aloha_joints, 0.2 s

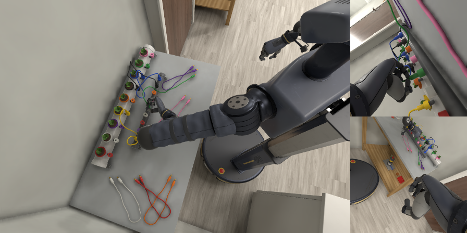R joints 51 89 -92 126 94 -28 -49, 308 -280 139, 0 0 -100, 34 94 0, 12, tips 18 28 107, 18 66 108, 6 44 74, -10 41 66, -21 39 60. L joints 53 62 -123 98 -50 -78 62, 476 441 96, 63 75 -18, -77 64 -1, 0, tips 15 -38 105, 19 -53 107, 7 -45 63, -10 -42 56, -22 -42 51. Torso joints 780. Base. Camera -9 483 1106, 30 -13 -94, -54 -84 -5
[0.925, 1.082, -2.139, 1.712, -0.874, -1.355, 1.088, 0.00, 0.015, -0.038, 0.105, 0.019, -0.053, 0.107, 0.007, -0.045, 0.063, -0.010, -0.042, 0.056, -0.022, -0.042, 0.051, 0.887, 1.551, -1.599, 2.204, 1.643, -0.488, -0.853, 0.12, 0.018, 0.028, 0.107, 0.018, 0.066, 0.108, 0.006, 0.044, 0.074, -0.010, 0.041, 0.066, -0.021, 0.039, 0.060, 0.780, 0.000, 0.000, 0.000]

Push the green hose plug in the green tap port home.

[0.925, 1.084, -2.138, 1.718, -0.874, -1.359, 1.075, 0.00, 0.018, -0.040, 0.104, 0.019, -0.053, 0.105, 0.006, -0.044, 0.069, -0.010, -0.041, 0.062, -0.021, -0.040, 0.057, 0.887, 1.554, -1.599, 2.205, 1.647, -0.488, -0.857, 0.12, 0.018, 0.028, 0.107, 0.018, 0.066, 0.108, 0.006, 0.044, 0.074, -0.010, 0.041, 0.066, -0.021, 0.039, 0.060, 0.780, 0.000, 0.000, 0.000]
